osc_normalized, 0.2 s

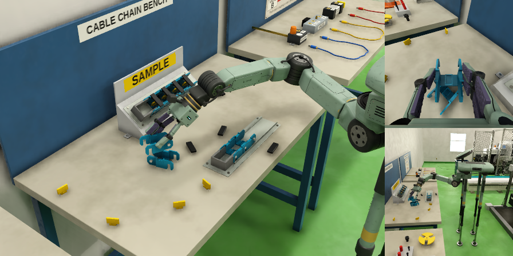R 722 452 105, 26 75 -61, 95 -32 0, 57. Base. Camera -205 1179 930, 60 -57 -56, -69 -72 0

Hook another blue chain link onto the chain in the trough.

[-0.119, -0.335, 0.001, 0.001, 0.002, 0.122, 0.24, 0.000, 0.000, 0.000]
